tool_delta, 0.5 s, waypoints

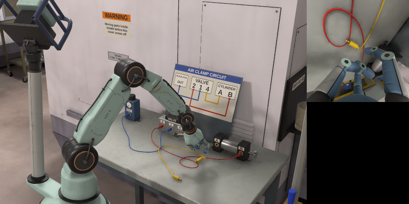R 214 889 1437, 33 91 26, 73 -42 54, 38, tips 0 28 102, 23 14 146, -23 13 147. Base. Camera 958, 0 40 92, 100 1 0

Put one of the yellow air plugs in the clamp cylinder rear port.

R501497499500492518499t500500499i500500500m500500500 B500500500
